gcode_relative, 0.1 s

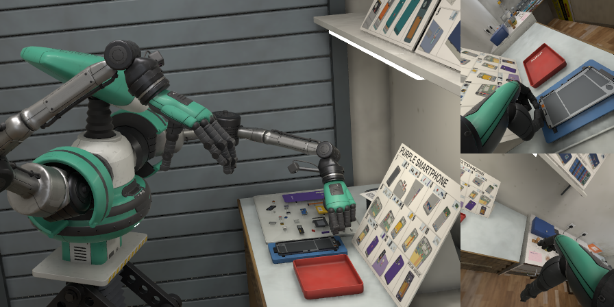R 415 -413 1301, 0 0 -100, 100 0 0, 96, tips 15 -12 123, 21 106 124, 4 106 125, -13 107 122, -28 104 102. L 550 265 894, 1 -1 -100, -31 95 -1, 0, tips 17 -38 107, 19 -52 108, 6 -43 74, -10 -40 66, -21 -39 60. Base. Camera 797 -1554 1650, -26 93 -27, 96 25 -9

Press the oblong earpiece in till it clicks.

T2 G91 G1 X0.1 Y0.0 Z-1.7
T2 M100 (thumb) 0.0 -1.6 0.1
